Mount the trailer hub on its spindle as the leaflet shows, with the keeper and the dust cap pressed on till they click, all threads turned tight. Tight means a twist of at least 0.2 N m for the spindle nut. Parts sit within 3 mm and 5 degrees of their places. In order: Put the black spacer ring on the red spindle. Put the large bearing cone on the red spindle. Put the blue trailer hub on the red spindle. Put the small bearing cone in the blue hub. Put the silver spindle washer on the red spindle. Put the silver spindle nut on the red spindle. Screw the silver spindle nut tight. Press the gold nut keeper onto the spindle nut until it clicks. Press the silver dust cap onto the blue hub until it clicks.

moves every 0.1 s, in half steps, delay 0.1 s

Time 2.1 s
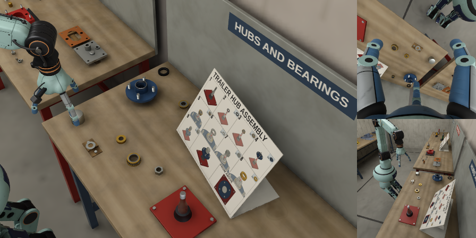C549 R408731465499600500437499578142t500418647i571541647m429541647e324649459

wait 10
R500492500
R502476502e500480500
R502462502e500460498
R504460502e502448498
R502474502500500500500e502456498
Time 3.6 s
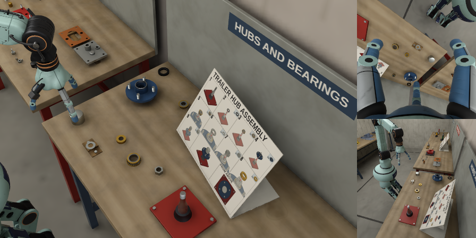C549 R407726465500600501437500578142t500418647i571541647m429541647e323645459

R498488498500500500500e502474498
hold
hold
hold
hold
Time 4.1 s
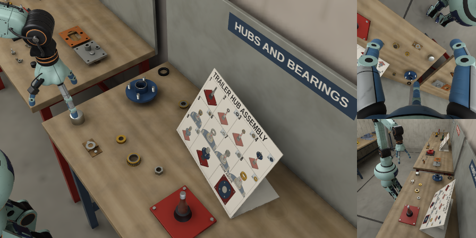C549 R408723465499600500437499578142t500418647i571541647m429541647e324639459

R502500502
hold
B502500500
B504500499
B505499499
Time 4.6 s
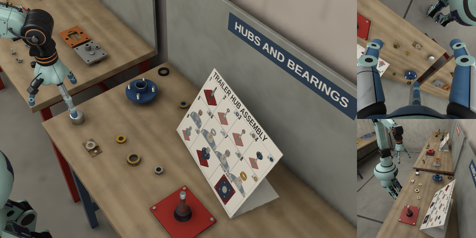C549 R408722465500600500437499578142t500418647i571541647m429541647e324639459

B506499498
B508499498
B509499498
B510499498
B510500498
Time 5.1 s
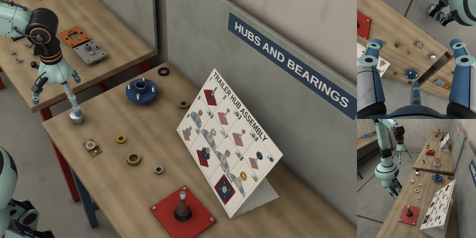C549 R411722466500600500437499578142t500418647i571541647m429541647e327639461

B510500498
B510499498
B509499498
B509499498
B508499498
